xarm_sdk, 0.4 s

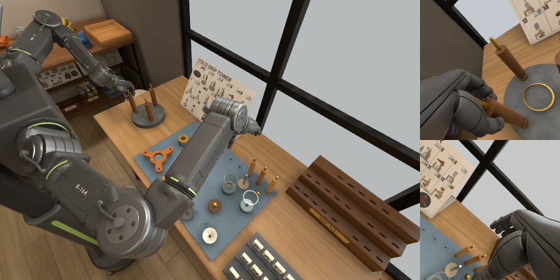R 519 -442 335, 0 0 -100, 100 0 0, 81, tips 13 -10 103, 18 89 104, 3 90 105, -11 90 102, -24 88 86. L 420 214 150, -1 0 -100, -91 -41 1, 25, tips 13 -21 104, 20 -58 105, 5 -58 105, -9 -34 55, -18 -33 50. Base. Camera 169 -658 820, 44 44 -78, 74 -67 3
right.set_servo_cartesian([518.7, -442.3, 334.9, -179.9, 0.0, 90.0])
right.set_gripper_position(850)
right.move_thumb(12.6, -10.4, 103.3)
right.move_index(17.7, 89.0, 104.3)
right.move_middle(3.3, 89.6, 105.3)
right.move_ring(-10.5, 89.9, 102.2)
right.move_little(-23.7, 87.8, 85.8)
left.set_servo_cartesian([419.9, 213.6, 149.6, 179.7, 0.1, -65.6])
left.set_gripper_position(266)
left.move_thumb(12.8, -20.6, 104.4)
left.move_index(19.9, -58.4, 105.3)
left.move_middle(4.9, -58.5, 105.3)
left.move_ring(-8.6, -34.1, 55.4)
left.move_little(-18.1, -32.5, 50.2)
base.move(0.0, 0.0, 0.0)

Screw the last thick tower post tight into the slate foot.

right.set_servo_cartesian([518.9, -442.2, 334.8, -179.8, 0.0, 90.0])
left.set_servo_cartesian([419.7, 213.6, 148.8, 179.9, -0.2, -79.7])
left.set_gripper_position(61)
left.move_thumb(13.9, -32.0, 101.5)
left.move_index(19.0, -52.7, 103.5)
left.move_middle(4.9, -52.7, 103.5)
left.move_ring(-8.6, -34.1, 53.4)
left.move_little(-18.1, -33.6, 48.3)
base.move(0.0, 0.1, 0.0)
